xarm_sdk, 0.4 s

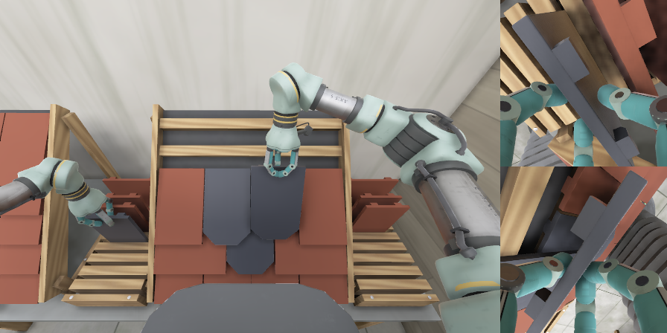R 492 -82 1170, -15 1 -99, -99 0 15, 6, tips 0 -19 147, 5 5 145, -5 5 143. L 454 522 964, 0 0 -100, 100 -1 1, 29, tips 0 23 146, 20 -11 146, -19 -11 146. Base. Head 0 42. Camera 110 3 1541, 74 0 -67, 0 -100 0
right.set_servo_cartesian([492.5, -81.9, 1170.4, 171.6, 0.7, -90.1])
right.set_gripper_position(34)
right.move_thumb(0.0, -18.6, 147.3)
right.move_index(4.6, 5.1, 144.8)
right.move_middle(-5.0, 4.9, 143.1)
left.set_servo_cartesian([453.9, 522.1, 964.3, 179.7, 0.1, 89.5])
left.set_gripper_position(174)
left.move_thumb(0.0, 22.6, 146.5)
left.move_index(19.7, -11.0, 146.3)
left.move_middle(-19.5, -11.4, 146.4)
base.move(0.0, 0.0, 0.0)
head.move(0.1, 42.1)

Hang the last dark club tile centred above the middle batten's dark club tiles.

right.set_servo_cartesian([545.8, -82.1, 1136.0, 176.8, 0.6, -90.1])
right.set_gripper_position(149)
right.move_thumb(0.0, 11.0, 128.6)
right.move_index(-23.6, -13.3, 118.3)
right.move_middle(20.3, -11.5, 119.9)
left.set_servo_cartesian([454.1, 522.1, 962.1, 179.7, 0.1, 89.5])
left.set_gripper_position(179)
left.move_thumb(0.0, 22.9, 146.6)
left.move_index(20.0, -11.1, 146.5)
left.move_middle(-20.0, -11.9, 146.7)
base.move(0.2, 0.0, 0.0)
head.move(0.2, 42.1)
